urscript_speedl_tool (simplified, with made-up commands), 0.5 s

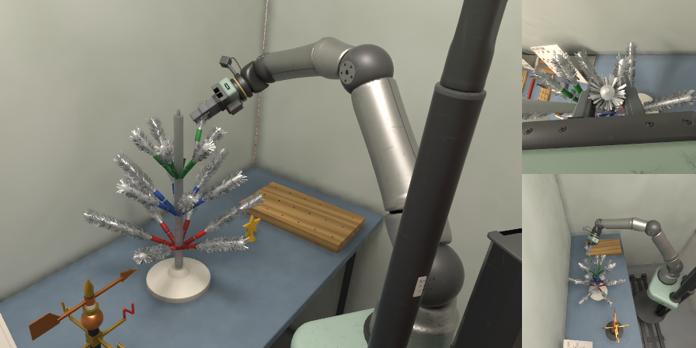R -131 402 1099, -78 58 -25, 17 57 80, 30. Base. Camera 787, 4 45 89, 100 -8 0

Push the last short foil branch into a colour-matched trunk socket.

speedl(in_tool([-0.007, -0.093, 0.030, 0.04, -0.01, 0.02]), a=5)
rq_move(192)
set_base([0.000, 0.000, 0.000])
